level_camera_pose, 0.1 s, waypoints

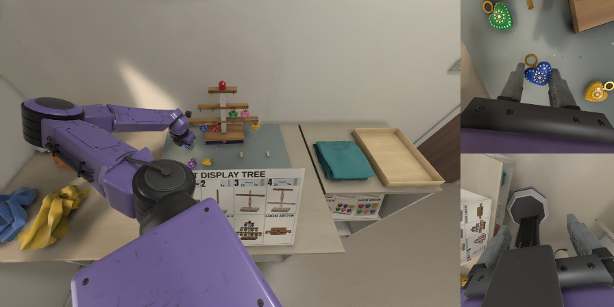R 378 317 -44, 0 100 0, 54 0 -84, 94. L -204 646 567, -2 96 28, 89 15 -42, 40. Base. Head 57 52. Camera 709, 0 78 62, 100 0 0
R594579239500600500554500416094 L449661392498596528589515458040 B500500500 E500500

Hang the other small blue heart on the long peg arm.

R595579239 L474657394497576565587534464038 E499500
